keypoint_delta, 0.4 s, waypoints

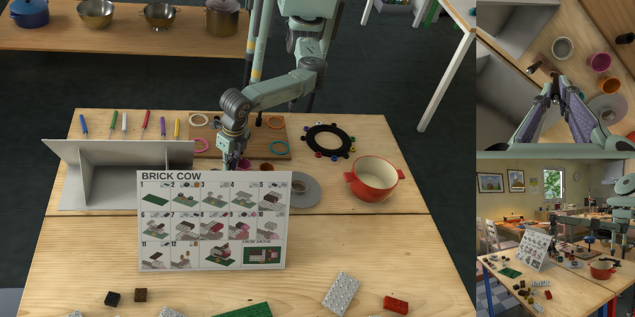R 63 998 948, -1 100 0, 67 1 75, 12. Base. Camera 1139, 7 71 70, 100 -9 0

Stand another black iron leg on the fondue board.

R537469648508501509492501491 B500500500
